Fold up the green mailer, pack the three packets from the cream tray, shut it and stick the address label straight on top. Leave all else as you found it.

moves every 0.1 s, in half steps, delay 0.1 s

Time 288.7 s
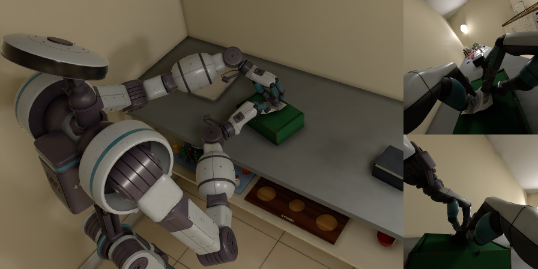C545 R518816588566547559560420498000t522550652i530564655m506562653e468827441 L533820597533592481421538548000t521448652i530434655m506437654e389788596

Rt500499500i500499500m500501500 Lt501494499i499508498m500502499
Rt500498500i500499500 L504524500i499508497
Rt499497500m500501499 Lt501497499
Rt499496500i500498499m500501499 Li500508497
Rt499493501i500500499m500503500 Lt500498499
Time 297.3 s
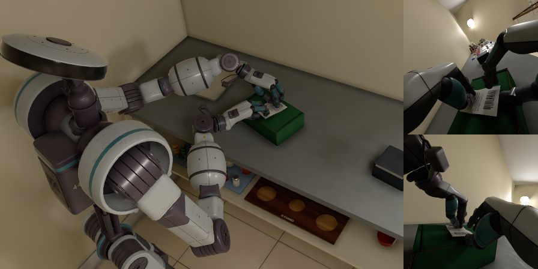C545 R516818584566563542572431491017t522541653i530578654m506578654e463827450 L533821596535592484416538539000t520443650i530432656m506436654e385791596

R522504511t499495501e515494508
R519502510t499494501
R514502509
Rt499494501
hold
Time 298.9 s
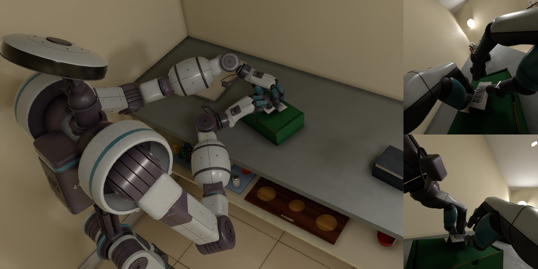C545 R519811586573550546562423485022t520535654i530578654m506578654e468826450 L533821596535592484416538539000t521443650i530432656m506436654e385791596

R507496505505500493500
Rt503505499
Rt504506499
Rt505506499
R506502503t505506499
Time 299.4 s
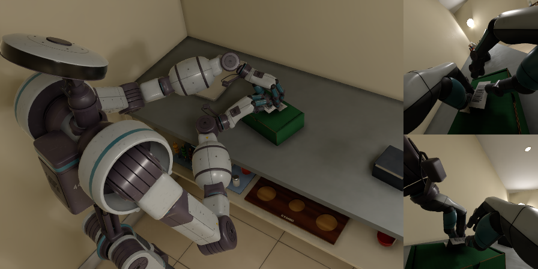C545 R519810586575546548559421483022t519535654i530578654m506578654e468826450 L533821596534593484416538539000t520443650i530432656m506436654e385790596

R503502501501500502500t505506499
R496504497498500505500t506506499
R492506493494502510500t505505499
R486506489493502513500e489506497
R483510489491500514500
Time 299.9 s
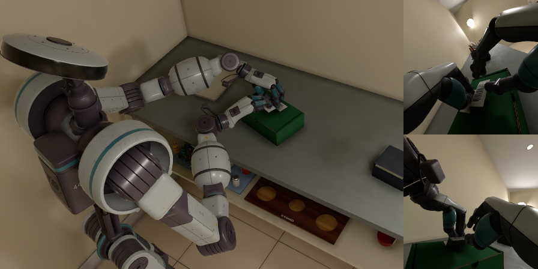C545 R518811585573551546563423485016t523541652i530578654m506578654e467826450 L533821596535592484416538539000t520443650i530432656m506436654e385791596

R482514491489500517500t501499500
R484516490488500520500t498497501
R485516492488500520500t497496501
R487516493489500514500
R494510497493500508500
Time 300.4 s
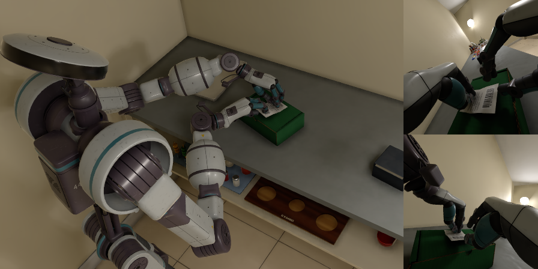C545 R513814582564565541573432492019t522539653i530578654m506578654e462828449 L533821596535592484416538539000t520442650i530432656m506436655e385791596

R500506500497500504500
R503502501
hold
hold
hold
R504502500 L500520500499494503500
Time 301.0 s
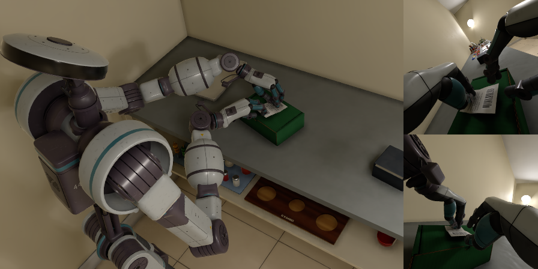C545 R512815582563567540575434493020t522538653i530578654m506578654e462828450 L533821596535592484416538539000t520442650i530432656m506436655e385791596

R505502497 L500520500499488503500
R505502493 L499520498501486502500
R505502493 L499520498501484502500
R505502493 L501520497501484502500
R506502495 L501520497498484501500
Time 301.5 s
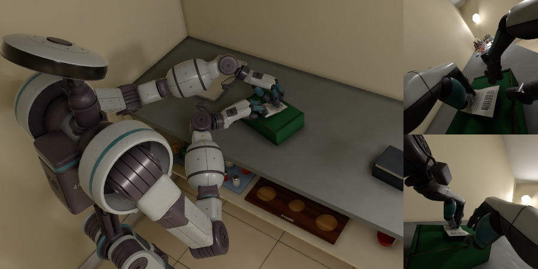C545 R513815580563567540575434493020t522538653i530578654m506578654e462828448 L533821596536593489412538528000t520443650i530432656m506436655e381792596

R504502495 L501520497498486501500
R504502495 L500520500499486503500
R504502495 L502520499501490502500
R504502498
hold
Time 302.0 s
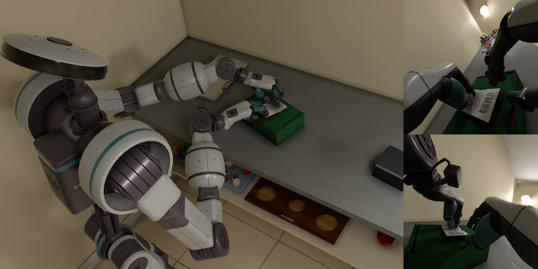C545 R513815579563567540575434493020t522538653i530578654m506578654e462828447 L533821596537592492410538521000t520443650i530432656m506436655e379794595

hold
hold
R505484470497496499500 L500500500
R511466438495492496500t500498500i500502500m500502500e531498434 L502484499499502503500
R525460417492486488500t500494500i500505500m500505500e557488401 L504480500503510505500t502506502i500503498m500497500
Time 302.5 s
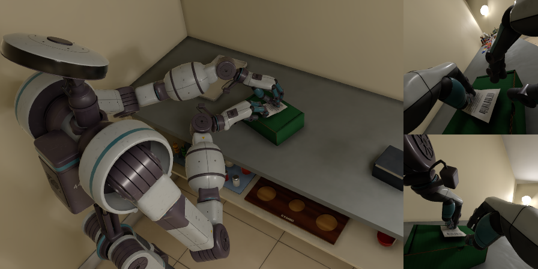C545 R515811571563566541574432497022t522537653i530579654m506579654e464829441 L533819596536593491410537521000t520444651i530433656m506437654e379794595

R538466417488478481500t500491500i500508500m500509500e577474384 L505484502506522508500t501516502i500492499m500491500
R548476419485472479500t500490500i500510500m500510500e589460366 L505496504508528512500t501524503i500489499m500476503
R553484419482470478500t500489500i500511500m500511500e594446359 L505506504507528514500t500519501i500484500m500483500
R554484421484470477500t500489500i500511500m500511500e595430357 L507504505507528514500i500488500m500490499
R554482422484470477500t500489500i500511500m500511500e592416360 L507500505507528514500t500504500
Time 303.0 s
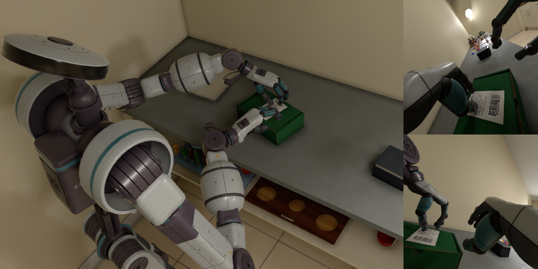C545 R527804551565560547557421522055t521521653i530596654m506596654e485818409 L534817597525596491414526544031t521468653i530416654m506416654e388785599

R548484428485472479500t500489500i500511500m500510500e582412372 L507500501507530514500m500499500
R540486439486476482500t500492500i500508500m500508500 L505502502507530514500
R524494463493484490500t500495500 L506502503507528514500
Rm500502500 L506500503507528514500
L506500503506528512500
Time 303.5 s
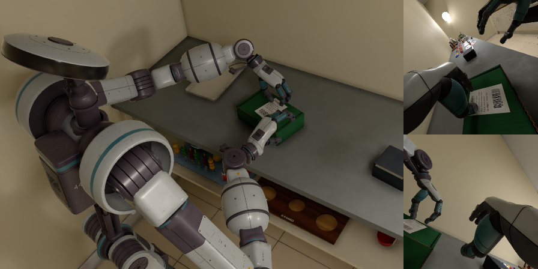C545 R534801541563557552545418536074t521511653i530605654m506606654e499802387 L535817598513599493425515564034t521469653i530415654m506415655e401776600

L506502503506528512500
R502502499 L506502503507528514500
L507504501509526513500
L504520500505518509500
L500538500
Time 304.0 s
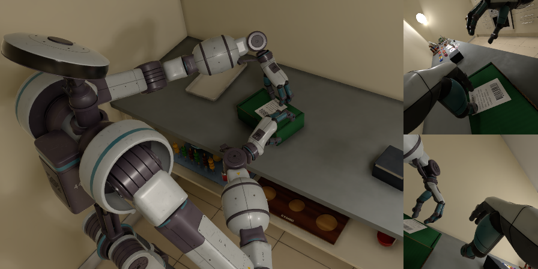C545 R534802541563557552545418536074t521511653i530605654m506606654e499802388 L536819598502600497440504580034t521470653i530415654m506415655e414769598

L498534501
L498520501
L500504500e495498507
L497488499
L477484485
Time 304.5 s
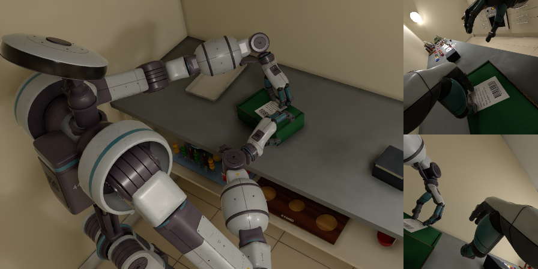C545 R534802541563558552545418536074t521511653i530605654m506606654e498802387 L536819598501600497440503580034t521469653i530415654m506415655e415768599

L457490473t501500500
L458516475
L480534488500500500500
L499530498
L506520499
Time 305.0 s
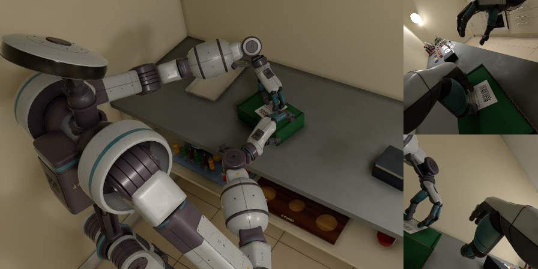C545 R533801541564557552545418536074t521511653i530605654m506606654e499802388 L529820594502600498440503580034t522469653i530415654m506415655e407772600

R504506503498500501500 L503502501
L497486499t499499500
L477484485
L458488472
L459518474
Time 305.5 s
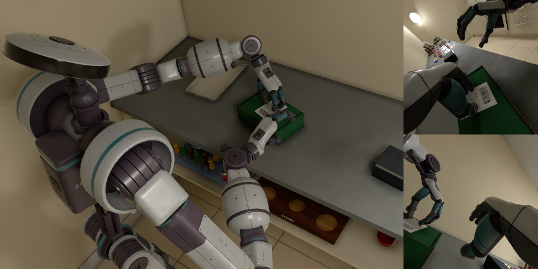C545 R534802542563558552545418536074t521511653i530605654m506606654e499802388 L524818591502600498440503580034t521469653i530415654m506415655e402773602

L480536488
L499532498
L503518501
L503502501
L496486497e493494508
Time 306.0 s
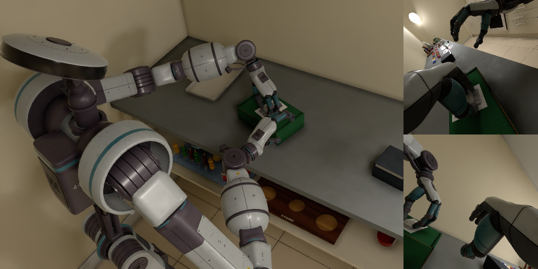C545 R534802541563558551545418536074t521511653i530605654m506606654e499802388 L523820590501600498440502580034t522469653i530415654m506415655e400775602

L477482485e471500513
R500496500 L457488473e452508511
L462518475e460520501
L483538489e481520494
L500532500
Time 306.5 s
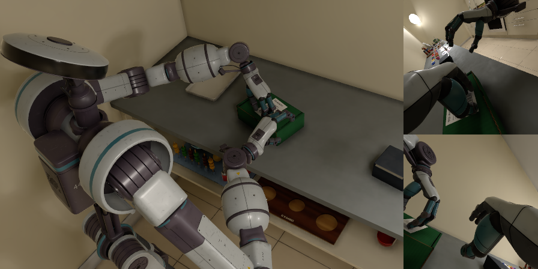C545 R533801541564557552545418536074t521511653i530605654m506606654e499802388 L517820586503600498440503580033t521469653i530415654m506415655e393777603

L503516501
L502496499
L497472504497500499500t499503501i500498500m500497500
L481448528495494496500t500507500i500494500m500494500
L459436555494486492500t500509500i500491500m500491500
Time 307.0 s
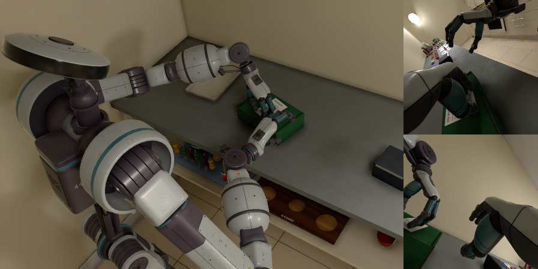C545 R534802541563558552545418536074t521511653i530605654m506606654e499802388 L516816588503600497439504579039t521472653i530412654m506412655e391776605

L440452571491478487500t500510500i500490500m500490500
L434468572487470484500t500510500i500490500m500489500
L437476573486466482500t500511500i500489500m500489500e386510514
L439476574486464482500
L439476574487464480500
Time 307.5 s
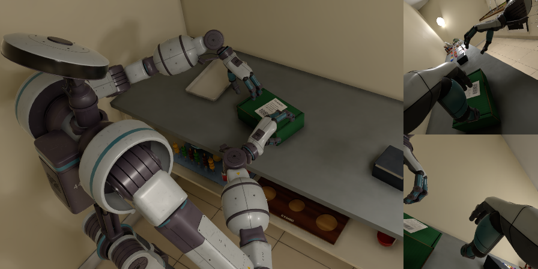C545 R534801541563558552545418536074t521511653i530605654m506606654e499802388 L500805607519598490421521558072t521488653i530395654m506395655e366776610

L438478572487464480500
L437478571487464480500
L439478570488466481500
L444482565489468483500
L454484555490474485500
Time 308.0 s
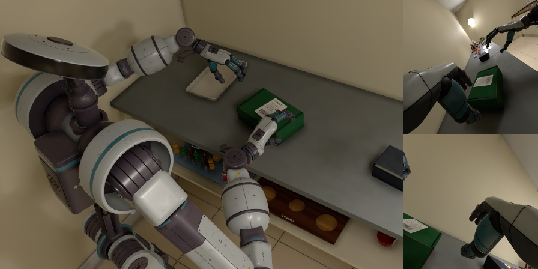C545 R534801541563558552545418536074t521511653i530605654m506606654e499802388 L488800623536593488413538533074t521489653i530395654m506395655e342778608

L472492533493484490500
hold
hold
hold
hold
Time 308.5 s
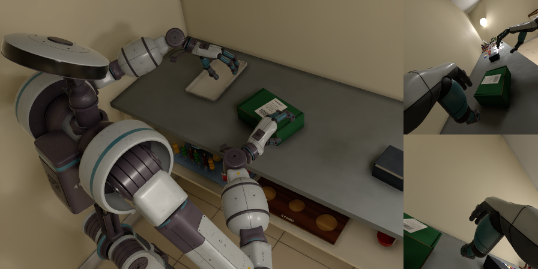C545 R534802541563558552545418536074t521511653i530605654m506606654e499802388 L485798627541590488413543525074t521489653i530395654m506395655e336779607

L500500500
hold
R497500499
L500500500
R497500499
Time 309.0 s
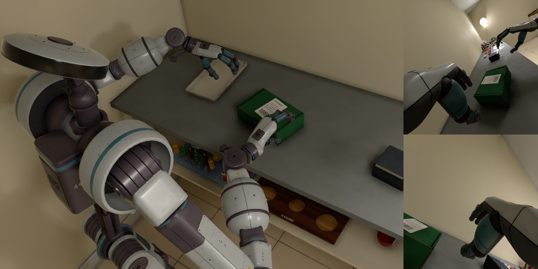C545 R534802541563558552545418536074t521511653i530605654m506606654e499802388 L485798627541591488413543525074t521489653i530395654m506395655e336779607

hold
hold
R500500500
hold
hold
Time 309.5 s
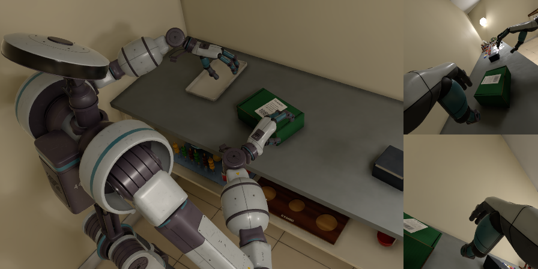C545 R533801541563558552545418536074t521511653i530605654m506606654e499802388 L484798627541591488413543525074t521489653i530395654m506395655e336779607

hold
hold
hold
hold
hold
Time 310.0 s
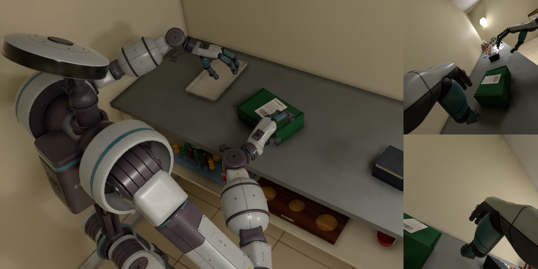C545 R533801541563558552545418536074t521511653i530605654m506606654e499802388 L484798627541591488413543525074t521489653i530395654m506395655e336779607

done
